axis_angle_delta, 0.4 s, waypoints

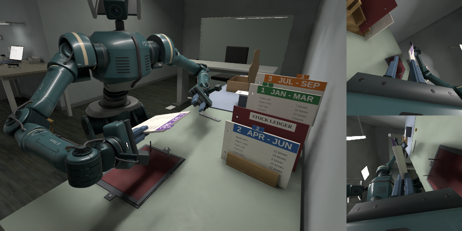R 448 -208 152, -33 94 -9, 31 2 -95, 5. L 411 95 146, 51 -86 -3, -57 -36 73, 31. Base. Camera 849 -502 410, -64 66 -39, 72 70 1

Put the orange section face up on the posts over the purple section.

right position: 0.2 -7.7 -3.5; rotation: -0.28 0.84 -0.46 17.6; gripper: 0.0
left position: 5.4 2.5 0.8; rotation: 0.56 -0.28 0.78 25.6
base: 0.0 0.0 0.0
